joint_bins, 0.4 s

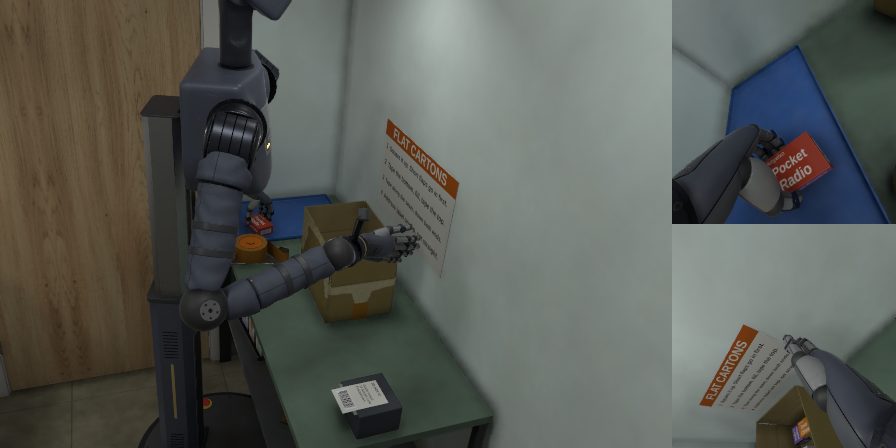R joints -11 33 -19 125 67 -30 63, 410 -48 383, 3 100 -4, 95 -4 -32, 30, tips 56 104 74, 27 143 97, 4 154 102, -18 145 98, -40 125 83. L joints -39 4 53 83 54 -42 -39, 60 536 30, -14 -10 -99, -82 -55 17, 54, tips 16 -11 124, 21 -81 125, 4 -81 125, -13 -80 122, -28 -77 109. Torso joints 930. Base. Camera 224 -1395 1153, 5 87 -50, 100 -1 8

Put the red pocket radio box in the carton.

128 128 128 128 128 128 128 79 128 128 128 128 128 128 128 128 128 128 128 128 128 128 128 116 123 136 160 122 110 146 105 128 128 128 128 128 128 128 128 128 128 128 128 128 128 128 128 128 128 128
